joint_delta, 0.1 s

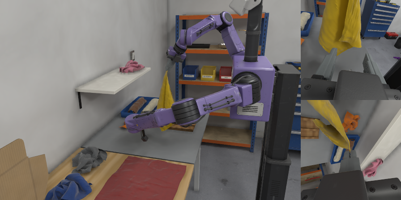R joints 156 19 57 109 -41 -88 -18, 475 -75 435, 52 -21 -83, 79 48 38, 1. L joints 82 45 71 79 18 -82 -88, 492 89 196, -30 -93 -21, -95 31 0, 59. Torso joints 805. Base. Camera 148 1323 732, 28 -90 -32, -96 -29 -3

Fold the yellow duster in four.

R488548522523465520424502 L504467500470507467519500 B500500500
